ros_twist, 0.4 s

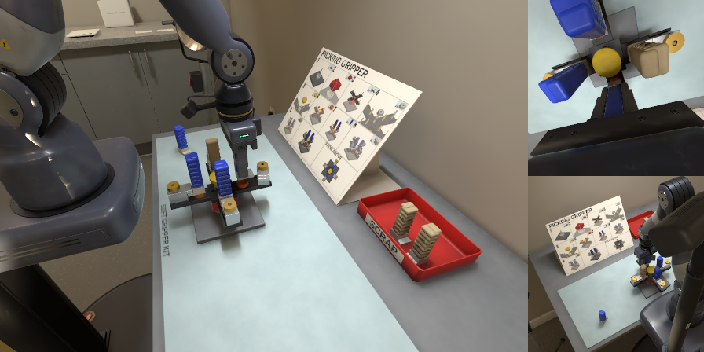R 384 -10 129, 1 0 -100, -2 100 0, 22. Base. Camera 293 -478 466, 23 76 -61, 95 -31 -3

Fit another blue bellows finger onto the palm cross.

twist: {linear: {x: 0.000, y: -0.001, z: -0.004}, angular: {x: 0.00, y: 0.00, z: 0.00}}
gripper: {position: 0.020}
cmd_vel: {linear: {x: 0.000, y: 0.000}, angular: {z: 0.000}}
